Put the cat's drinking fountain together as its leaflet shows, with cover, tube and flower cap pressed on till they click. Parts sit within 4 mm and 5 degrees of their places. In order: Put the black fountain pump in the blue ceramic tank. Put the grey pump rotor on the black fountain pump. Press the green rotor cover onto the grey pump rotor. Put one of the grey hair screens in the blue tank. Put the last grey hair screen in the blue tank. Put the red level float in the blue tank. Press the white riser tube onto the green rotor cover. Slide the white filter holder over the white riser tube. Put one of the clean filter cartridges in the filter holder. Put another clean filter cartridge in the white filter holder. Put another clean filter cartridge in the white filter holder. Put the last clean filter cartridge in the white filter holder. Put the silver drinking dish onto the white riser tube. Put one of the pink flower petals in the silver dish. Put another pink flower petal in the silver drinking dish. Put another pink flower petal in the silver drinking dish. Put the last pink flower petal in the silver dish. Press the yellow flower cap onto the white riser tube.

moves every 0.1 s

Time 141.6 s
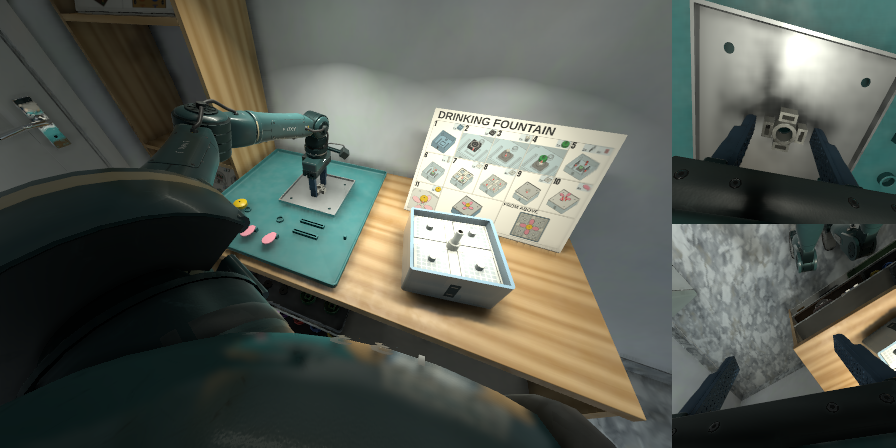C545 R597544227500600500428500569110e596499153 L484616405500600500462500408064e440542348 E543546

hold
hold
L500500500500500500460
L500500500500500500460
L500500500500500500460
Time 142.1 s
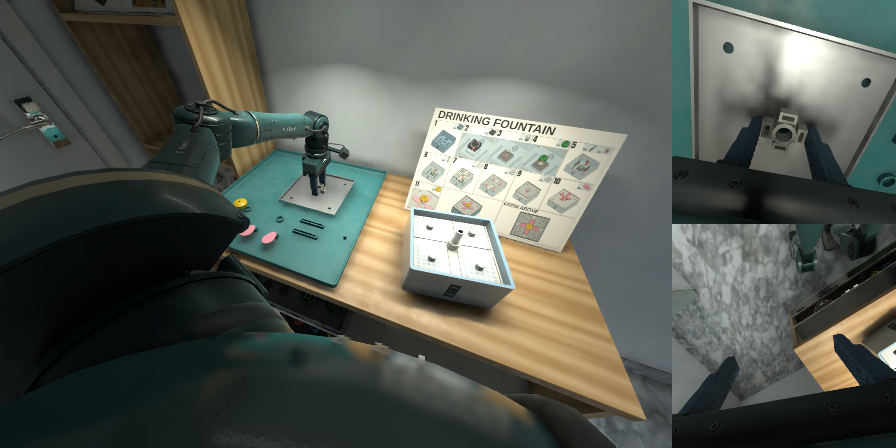C545 R597544227500600500428500569110e596499153 L484616405500600500462500408047e440542347 E543546

L500500500500500500460
L500500500500500500490
L500500500500500500490
L500498500500500500490
L501488499
L504477496
L516472487500499500500
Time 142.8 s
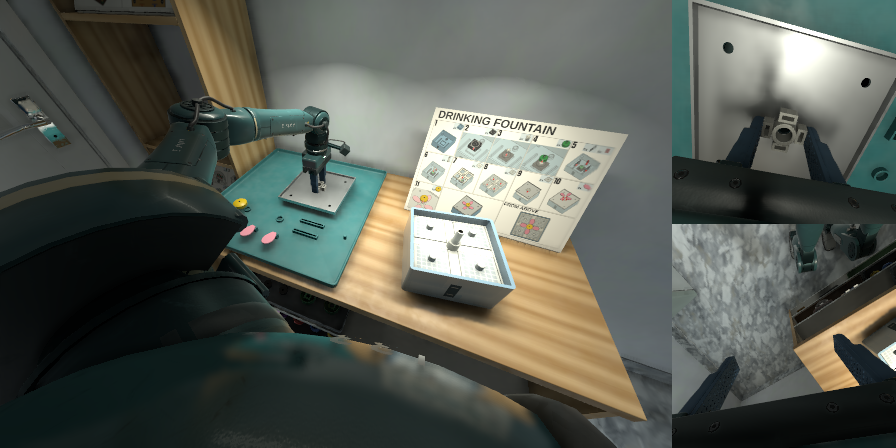C545 R597543227500600500428500569110e596499153 L485611405500600500462500407047e438540347 E543546

L528473476
L536477469500499500500
L538481467500498500500
L539484466500498500500
L539484467500498500500
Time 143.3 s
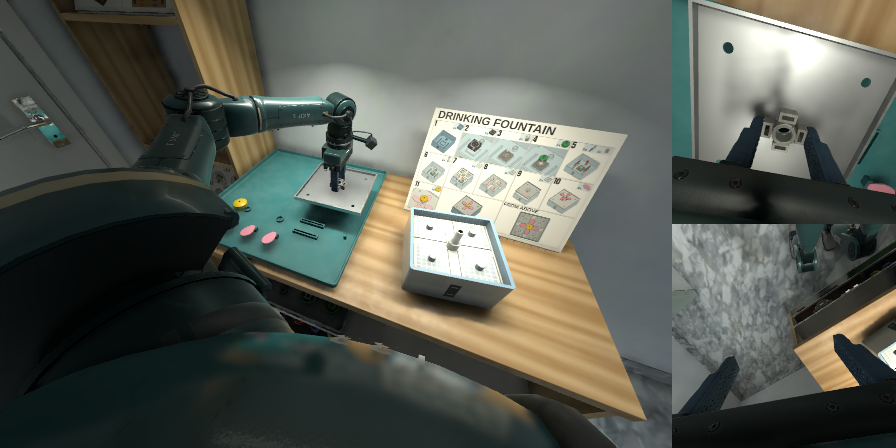C545 R597544227500600500428500569110e596499153 L502600389499600500465500406047e440537348 E543546

L539484467e516491503
L539483466499498500500
L538483466
L538484467500498500500
L538484467
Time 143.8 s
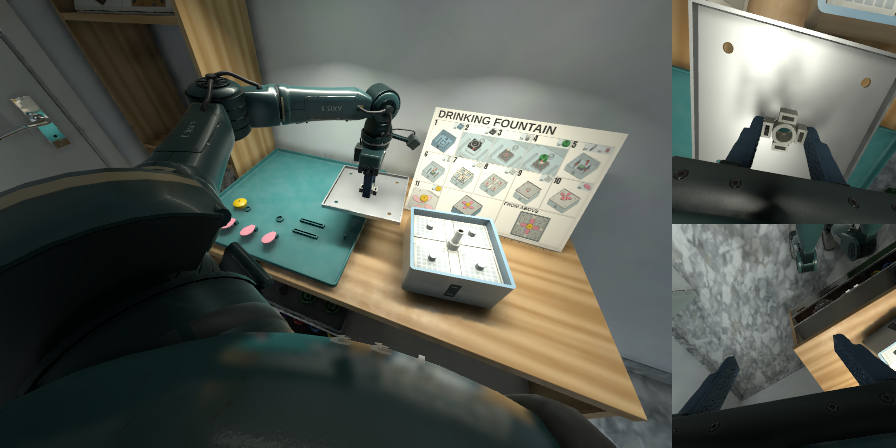C545 R597543227500600500428500569110e596499153 L523591371499600500468500405047e451533350 E543546

L539484467500498499500
L538484467e532490500
L538484466500498500500e533488498
L539485466500498500500
L539486466
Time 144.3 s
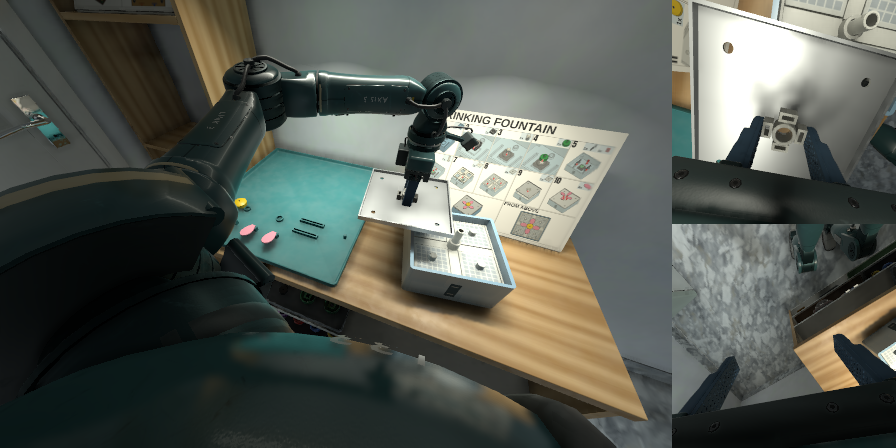C545 R597543227500600500428500569110e596499153 L543583353499600500472500404047e468528349 E543546

L539488466500498500500
L539489466
L539492466500498500500
L536497468
L525508478500499499500
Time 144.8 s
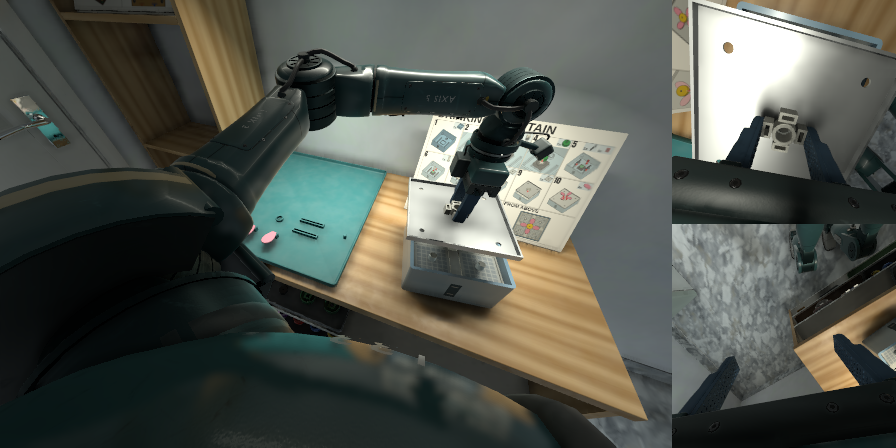C545 R597543227500600500428500569110e596499153 L564579335498600500475500403047e489525343 E543546

L512516490
L503514498
hold
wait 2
L500499500
L500501500
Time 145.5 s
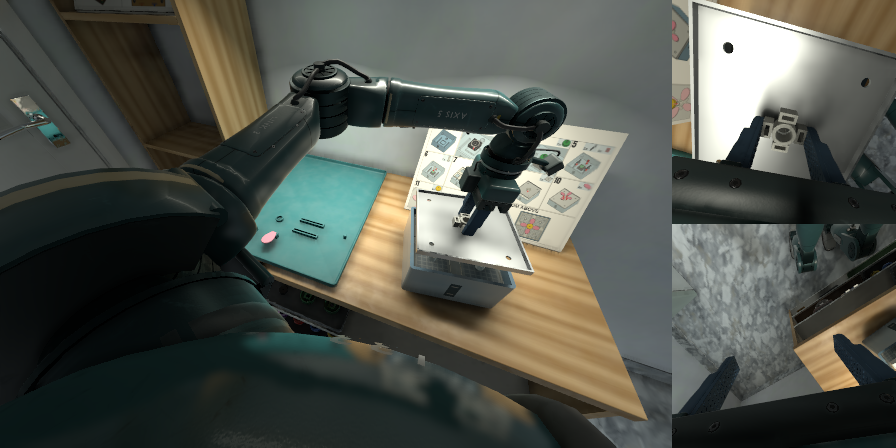C545 R597543227500600500428500569110e596499153 L567584332499600500475500403047e492528342 E543546

L500502500499499500500
L500504500
L500505500500500500500
L500506499
L500505499
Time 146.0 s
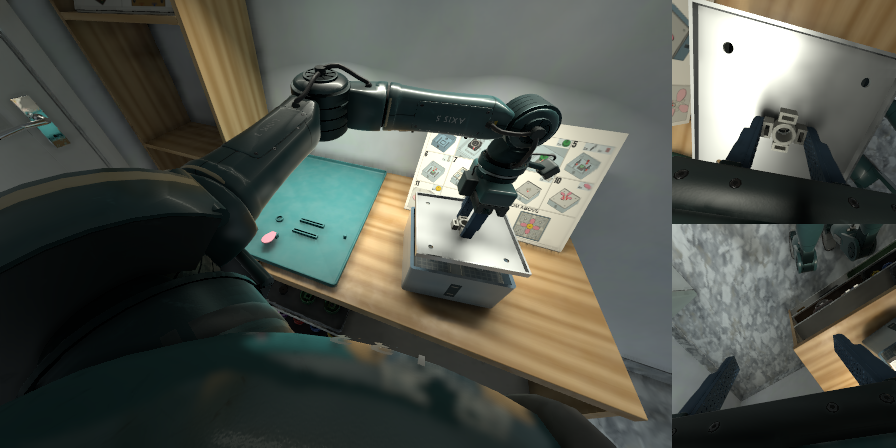C545 R597543227500600500428500569110e596499153 L567586332499600500476500403047e492529343 E543546

L500504500
L500504500
L500505500
L500505500
L500505500
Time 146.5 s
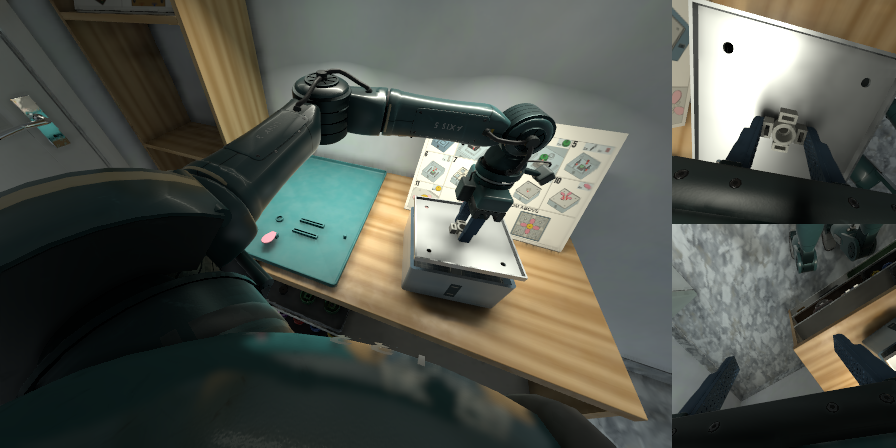C545 R597543227500600500428500569110e596499153 L567589332499600500476500403047e492530343 E543546

L500505500
L500505500
L500505500
L500505500
L499505500
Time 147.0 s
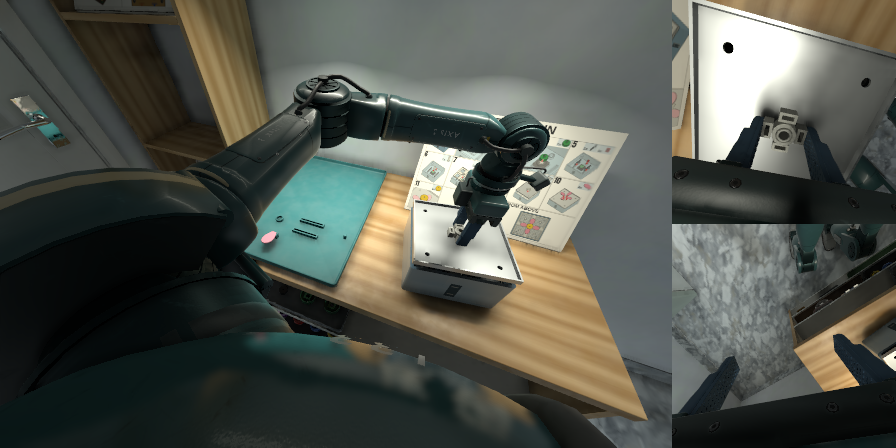C545 R597543227500600500428500569110e596499153 L567592332499600500476500403047e493532343 E543546

L500505500e499500500
L500505500e499500500
L500504500e500501500
L500504500e500501500
hold
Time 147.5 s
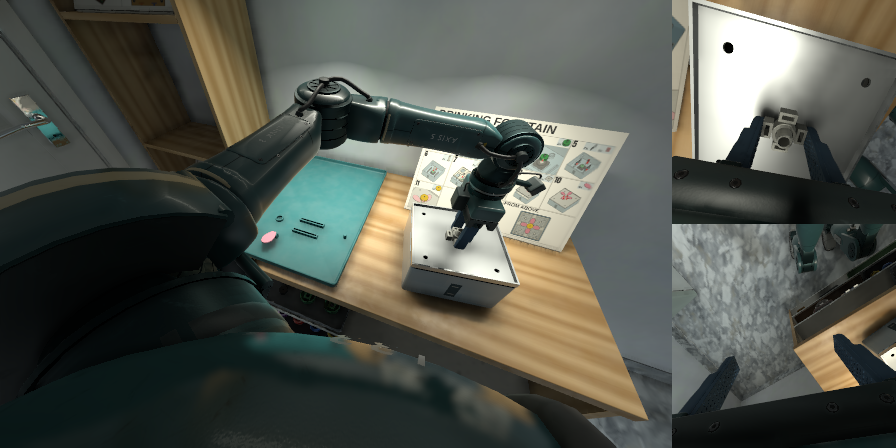C545 R597543227500600500428500569110e596499153 L567595332499600500476500403047e493532343 E543546

hold
L500500499
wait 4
L500501500
hold
hold
L500499500
hold
hold
hold
L500500500500500500510
hold
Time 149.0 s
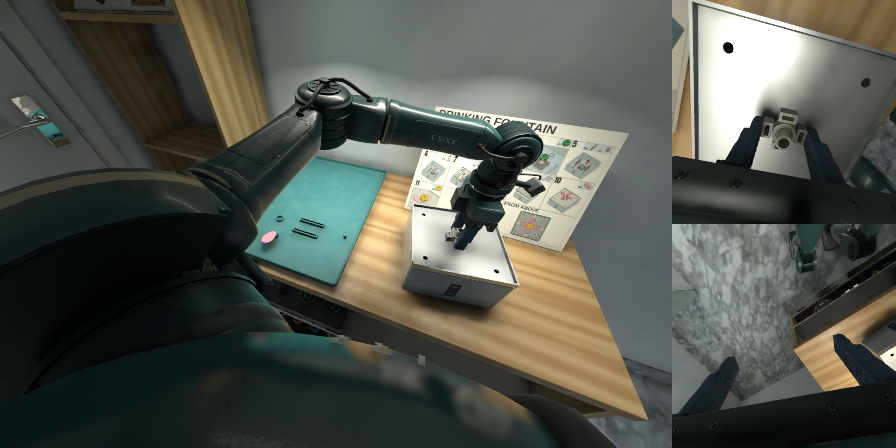C545 R597543227500600500428500569110e596499153 L567595332500600500476500403048e493532343 E543546

hold
hold
L500495500
L500483500
L493474502500498500500
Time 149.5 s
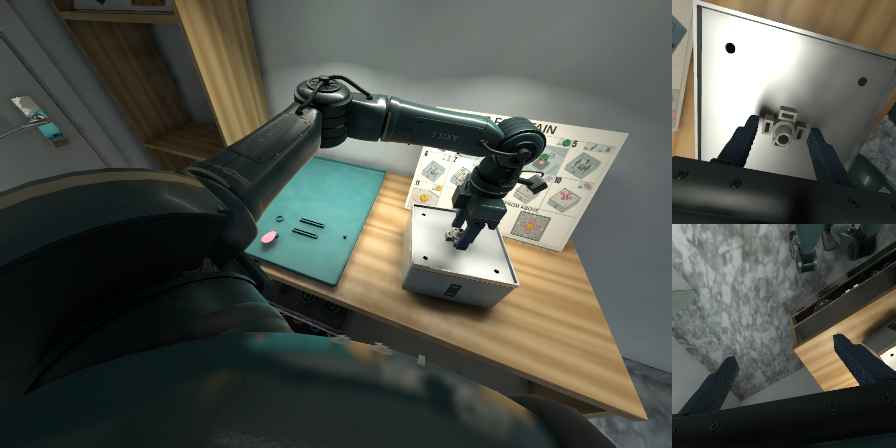C545 R597543227500600500428500569110e596499153 L567592332500600500476500403057e493531343 E543546

L477475505500494500500
L461483509500490500500
L451494511500488500500
L447503512500487500500
L445507512499487501500
